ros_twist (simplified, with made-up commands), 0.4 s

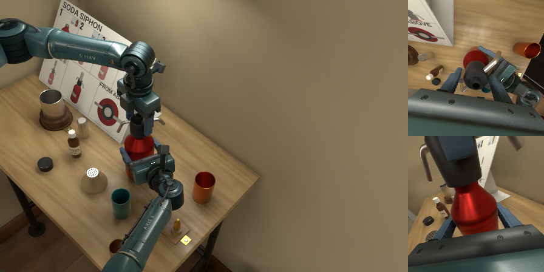R 535 200 948, 1 97 -22, 100 -2 -1, 83. L 535 196 1056, 1 0 -100, 27 -96 0, 63. Base. Camera 274 -410 1792, 41 51 -76, 86 -50 13

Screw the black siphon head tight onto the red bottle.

right_twist: {linear: {x: 0.000, y: 0.000, z: 0.000}, angular: {x: 0.00, y: 0.00, z: 0.00}}
right_gripper: {position: 0.072}
left_twist: {linear: {x: 0.000, y: -0.001, z: -0.004}, angular: {x: 0.00, y: 0.00, z: 0.07}}
left_gripper: {position: 0.063}
cmd_vel: {linear: {x: 0.000, y: 0.000}, angular: {z: 0.000}}
